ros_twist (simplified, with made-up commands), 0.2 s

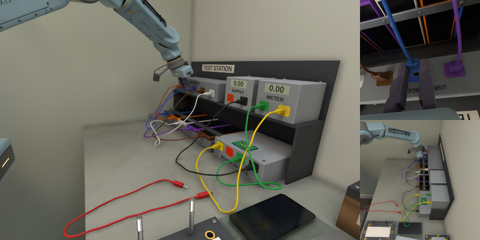R 749 248 186, 42 -2 -91, 1 100 -2, 15. Base. Camera 380 -433 275, 44 85 -28, 89 -45 2

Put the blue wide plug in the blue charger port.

twist: {linear: {x: 0.015, y: -0.001, z: 0.001}, angular: {x: 0.00, y: 0.00, z: 0.00}}
gripper: {position: 0.000}
cmd_vel: {linear: {x: 0.000, y: 0.000}, angular: {z: 0.00}}
